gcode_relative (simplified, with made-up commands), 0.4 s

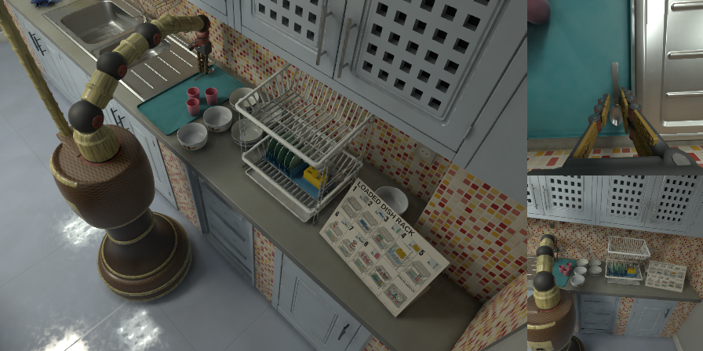R 785 249 39, -10 0 -100, 2 100 -1, 21. Base. Camera -260 -1282 1424, 43 44 -79, 71 -70 0

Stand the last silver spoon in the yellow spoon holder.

G91 G1 X0.5 Y1.2 Z-13.8 A0.0 B0.0 C0.0 S20.7
